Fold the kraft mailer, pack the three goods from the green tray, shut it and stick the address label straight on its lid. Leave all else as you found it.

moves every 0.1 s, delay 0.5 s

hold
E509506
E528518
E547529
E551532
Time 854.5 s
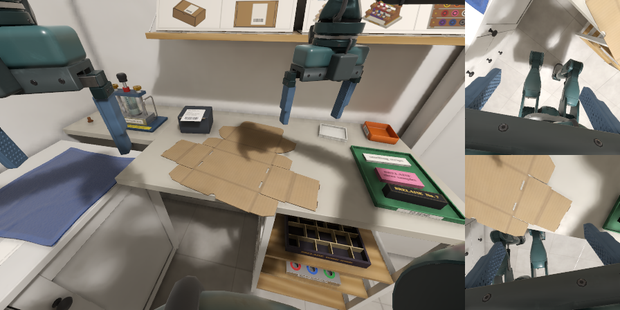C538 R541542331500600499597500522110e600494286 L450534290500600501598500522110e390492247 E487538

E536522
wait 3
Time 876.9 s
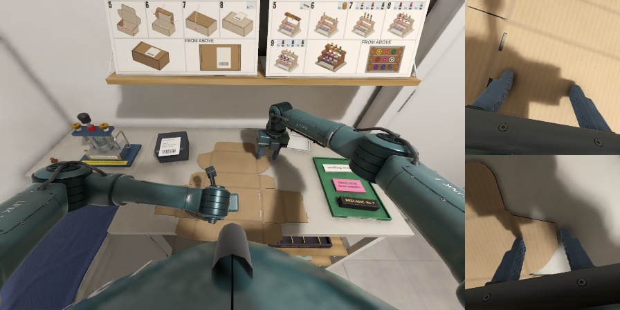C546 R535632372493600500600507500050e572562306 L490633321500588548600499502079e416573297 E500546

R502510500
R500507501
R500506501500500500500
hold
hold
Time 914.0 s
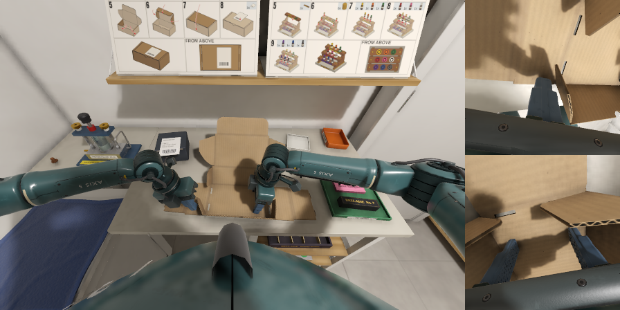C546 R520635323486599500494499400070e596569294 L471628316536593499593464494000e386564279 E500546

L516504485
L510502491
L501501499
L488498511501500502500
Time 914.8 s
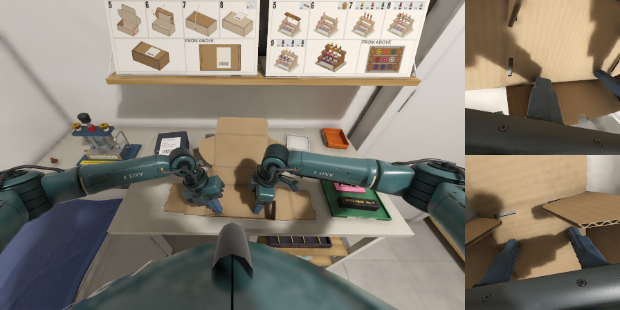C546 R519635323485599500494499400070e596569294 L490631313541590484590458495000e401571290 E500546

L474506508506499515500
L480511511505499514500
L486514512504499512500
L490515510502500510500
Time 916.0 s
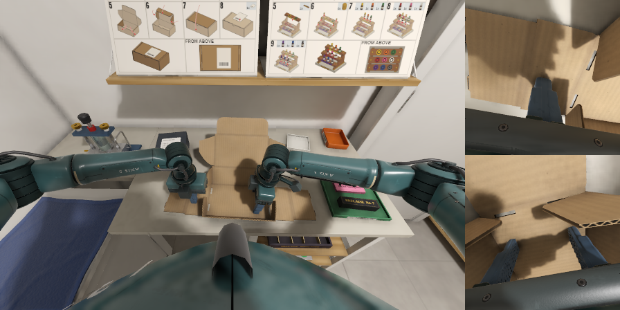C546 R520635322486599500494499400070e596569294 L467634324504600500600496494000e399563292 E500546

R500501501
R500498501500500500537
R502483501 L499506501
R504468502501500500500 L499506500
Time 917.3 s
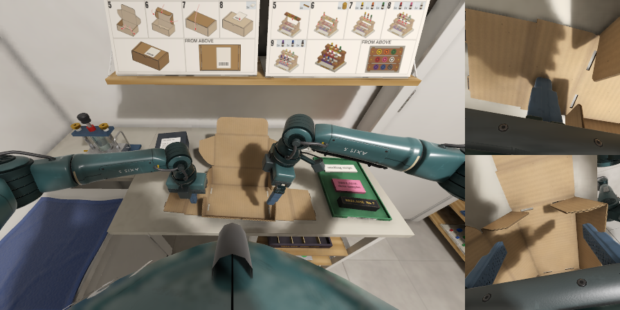C546 R529613324486599502494501400107e605557291 L467634324504600501600496494000e399563292 E500546

R500506500
R501511500
R501513500
R500512501
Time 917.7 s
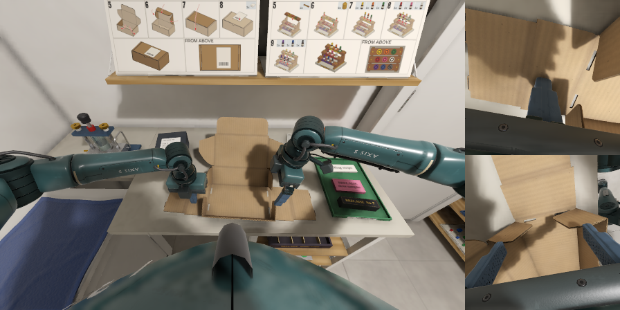C546 R533614323486599502494501400107e608557289 L467634324504600500600496494000e399563292 E500546

R500509500
hold
R500509499
hold
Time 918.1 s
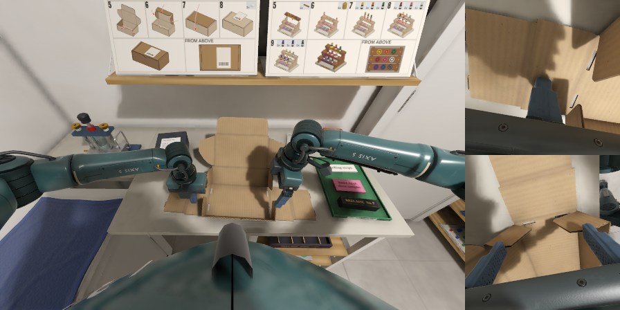C546 R533617323486599502494501400107e608558289 L467634324504600500600496494000e399563292 E500546

R500509499500500499460
R498510498500500499460
R497511497499500499460
R496512497498501499460
R497513498499501499460
R498513498498500500460
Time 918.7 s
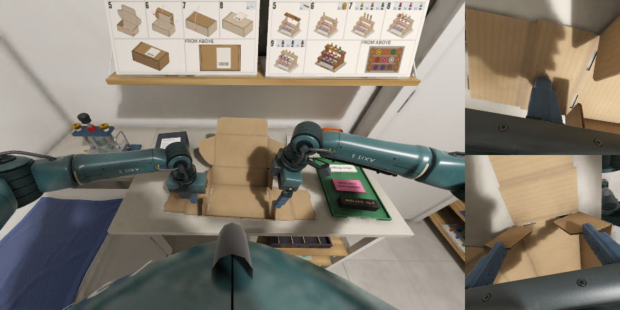C546 R533618324485599502494501400107e608559289 L467634324504600501600496494000e399563292 E500546

R498514497497500500463
R497514498497500499500
R497514498496499499500
R498513498496499500500
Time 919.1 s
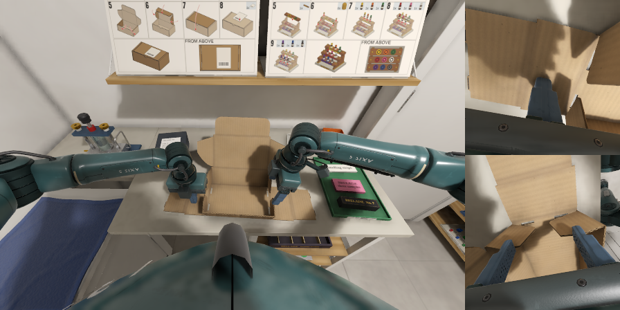C546 R532618323486599502494501400076e607559289 L467634324504600501600496494000e399563292 E500546

R499512498496500499500
hold
R500511499498500499500
hold
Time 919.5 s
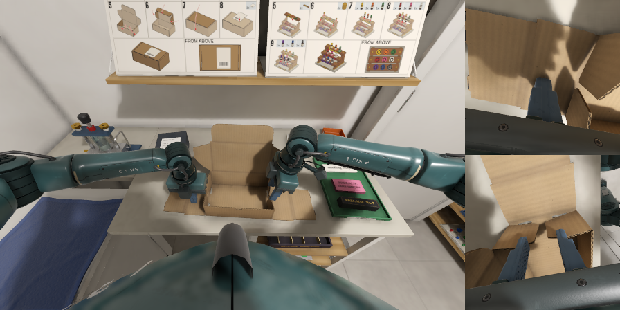C546 R531621323485599501494500400033e606560290 L467634324504600501600496494000e399563292 E500546

hold
R501514499502500499500 L493497502499500502500
R501516499504501499500 L486489505499500503500
L474488508500500503500
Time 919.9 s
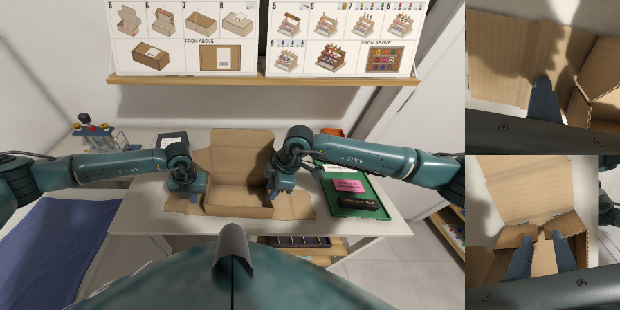C546 R530621322485599497495496400028e605561291 L467634324504600501600496494000e399563292 E500546

L463493509500500503500
R502516500500500498500 L460499508499500503500
L462501508499500503500
L466503507500500503500
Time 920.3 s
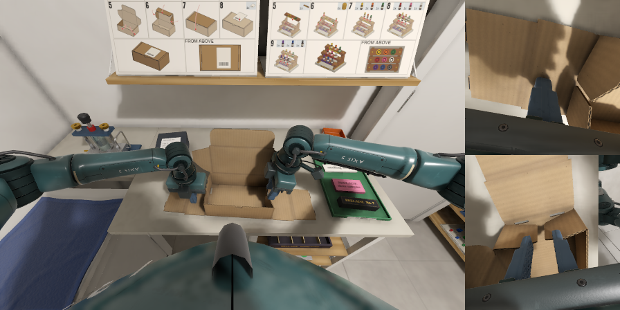C546 R530621322484599500495499400029e606561290 L464633325502600500600498494000e398562292 E500546

L470505506
R503516500500501498500 L482505504
hold
hold
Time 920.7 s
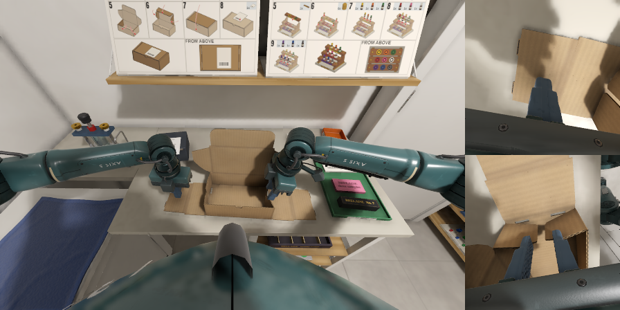C546 R530621322484599501495500400029e606561290 L451630327498600500600502494000e392558288 E500546

L501500502
L500501502
L500506502
L499511501
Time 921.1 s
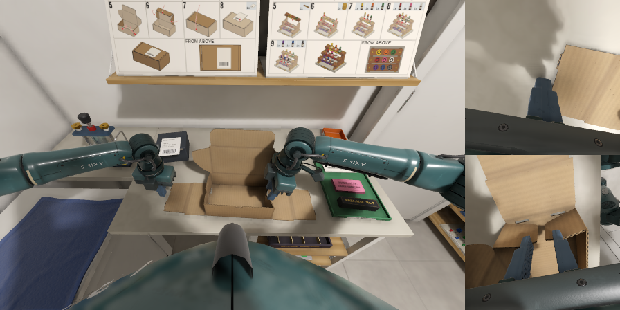C546 R530621322484599501495500400029e606561290 L439631329495600501600505494000e387557283 E500546

L499511501
L500509501
hold
L500505501
hold
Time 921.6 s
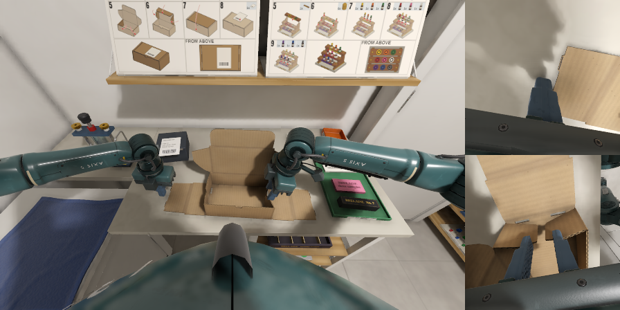C546 R530621322484599501495500400029e606561290 L439632329495600501600505494000e387557283 E500546

hold
L502503501
L504502501
L508502501
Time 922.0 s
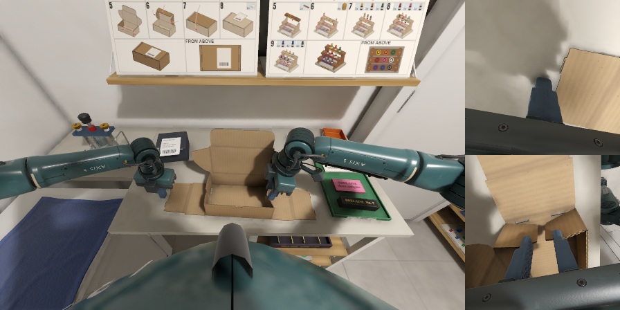C546 R530622323484599501494500400029e606561290 L438635330495600501600505494000e387558284 E500546

L512502500
L509500500
L504498501
L502498501
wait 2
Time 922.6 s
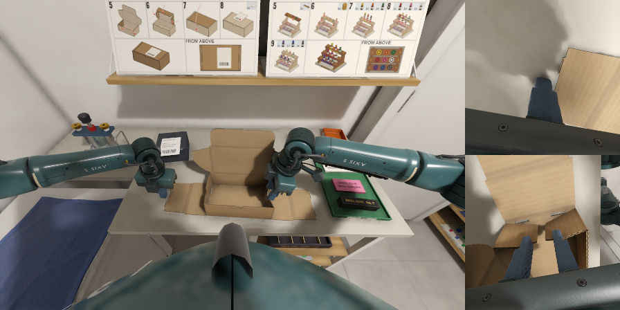C546 R530621322484599501494500400029e606561290 L439635330495600501600505494000e388558284 E500546

L503496501499500498500
L504492501499500496500
L506489501500500495500
L508487501500500495500
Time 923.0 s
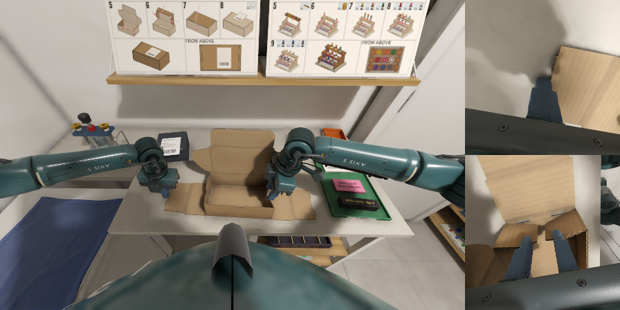C546 R530621322484599501494500400029e606561290 L441634329495600501600505494000e389559285 E500546

L510484501499500493500
L512482501499500492500
L514480501499501492500
L516479500499501492500
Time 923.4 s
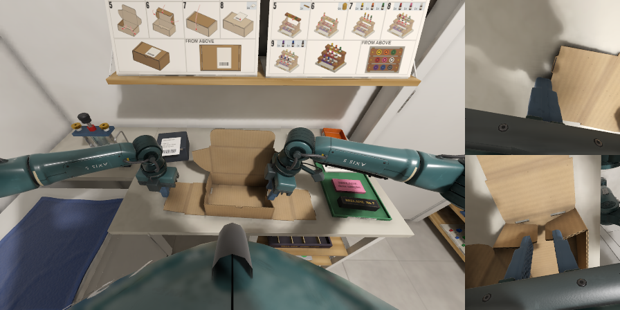C546 R530621322484599501494500400029e606561290 L441632329497600500600503494000e388558284 E500546

L516481500500500492500
L512486501500500493500
L493498502499500493500
L472512504499500493500
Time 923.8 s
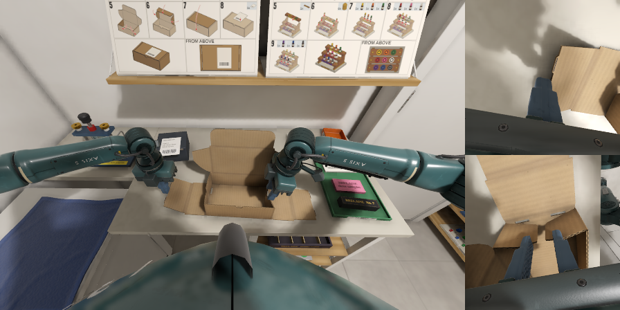C546 R530621322485599501494500400029e606561290 L444626329505600500600495495000e386556283 E500546

L470529503499500494500
L480537502e495507490
L491526502500500499500
hold
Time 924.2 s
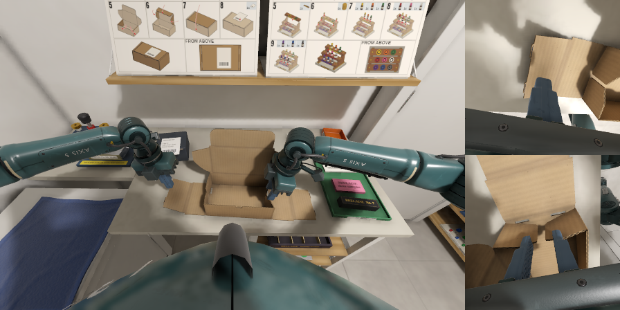C546 R530621322484599501494500400029e606561290 L449617328516599499599484494000e385554282 E500546

hold
L500500501
L500501501500500501500
L501506501500500507500
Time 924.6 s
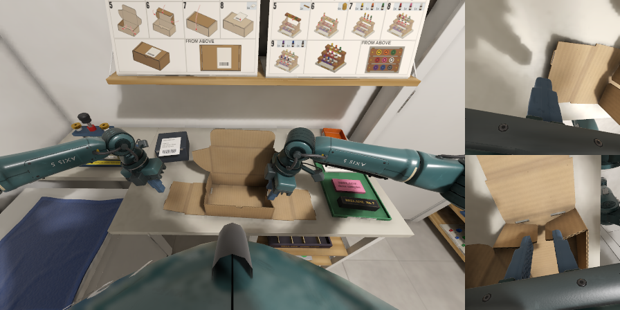C546 R530621322484599501494500400029e606561290 L439627329524597498597476494000e380556275 E500546

L502510501500500513500
L502511501501500516500
L502510501501500515500
L507505501
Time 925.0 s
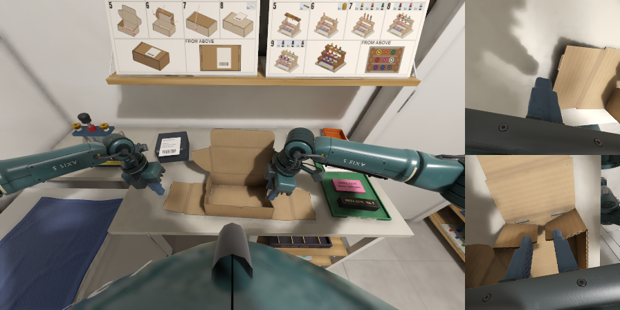C546 R530622322484599501494500400029e606561290 L438629329524597499597476494000e380556275 E500546

L511498501500500499500
L513489500499500490500
L513481500498500484500
L518477500498500481500
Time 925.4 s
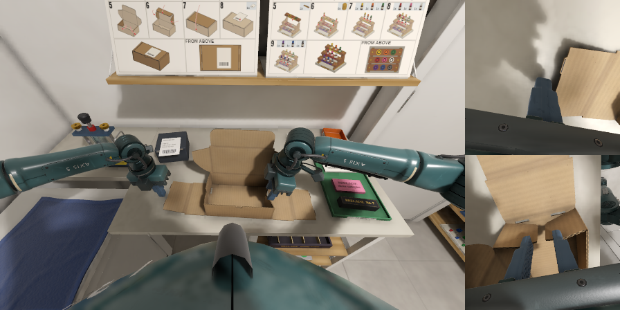C546 R530622322484599501494500400029e606561290 L439633329508600500599492494000e384557279 E500546

L522478500499500481500
L525479500499500480500
L524482500498500482500
L516489501499500489500
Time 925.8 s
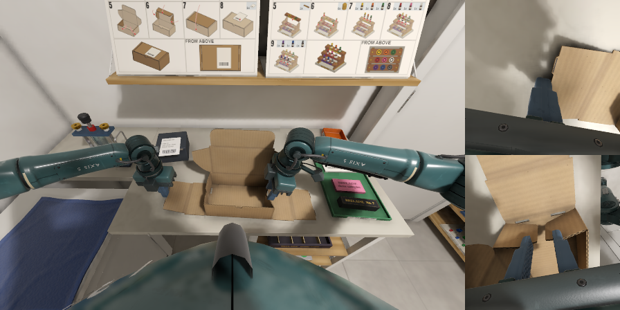C546 R530622322484599501494500400029e606561290 L442632329508600500600492494000e385558281 E500546

hold
hold
L501501502500499499500
hold
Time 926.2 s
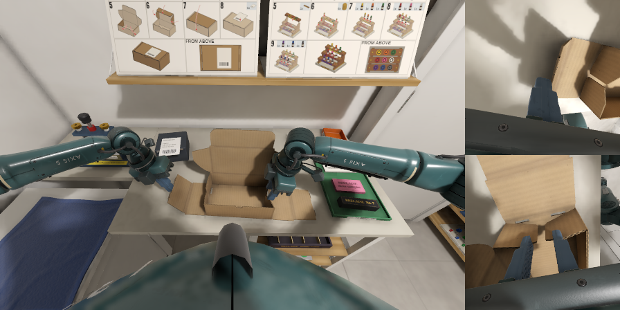C546 R530622322484599501494500400029e606561290 L450621328534594498594466494000e381556277 E500546

hold
L501505501499500496500
L501508501499500491500
L501509500499500490500
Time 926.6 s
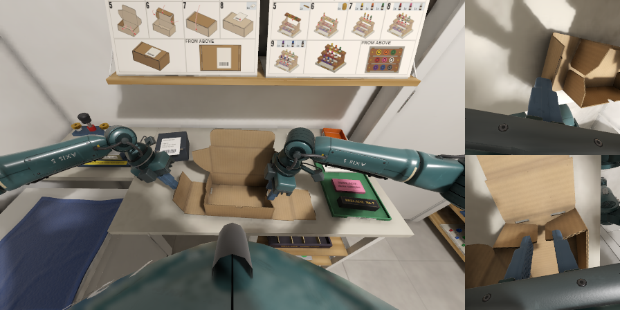C546 R530622322484599501494500400029e606561290 L454618328543590497590457494000e381557276 E500546

L503510500499500490500
L505516500499500491500
L507522500500500493500
L508522501500500496500
